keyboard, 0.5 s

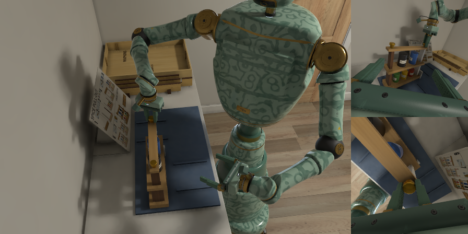R -138 940 957, 0 100 1, -94 -1 34, 26. L 100 920 673, -83 11 54, 55 1 84, 110. Base. Camera 1250, -2 70 72, 100 3 0

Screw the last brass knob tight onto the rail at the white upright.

R> d1 s1 k1 e59 x26
